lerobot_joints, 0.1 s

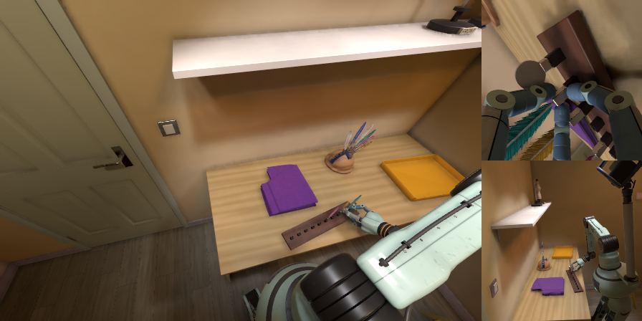R joints 89 70 105 -92 -62 -113, 180 -432 48, 83 1 -55, -28 87 -41, 16, tips 0 -16 146, 13 7 146, -14 8 145. Torso joints 304. Base. Camera 42 179 834, 60 -26 -76, -40 -92 0
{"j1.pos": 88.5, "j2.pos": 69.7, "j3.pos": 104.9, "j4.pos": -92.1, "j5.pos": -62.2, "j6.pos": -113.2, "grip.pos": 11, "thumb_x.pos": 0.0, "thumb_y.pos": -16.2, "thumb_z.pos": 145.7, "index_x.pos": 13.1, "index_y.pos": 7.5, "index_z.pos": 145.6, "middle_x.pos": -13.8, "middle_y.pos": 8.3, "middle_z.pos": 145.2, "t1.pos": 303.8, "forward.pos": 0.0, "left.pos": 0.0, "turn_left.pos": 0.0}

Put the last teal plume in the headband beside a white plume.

{"j1.pos": 88.4, "j2.pos": 69.7, "j3.pos": 104.9, "j4.pos": -92.0, "j5.pos": -62.2, "j6.pos": -113.2, "grip.pos": 0, "thumb_x.pos": 0.0, "thumb_y.pos": -7.1, "thumb_z.pos": 141.7, "index_x.pos": 1.1, "index_y.pos": 0.5, "index_z.pos": 139.6, "middle_x.pos": -2.7, "middle_y.pos": 1.4, "middle_z.pos": 139.2, "t1.pos": 303.8, "forward.pos": 0.0, "left.pos": -0.2, "turn_left.pos": 0.0}
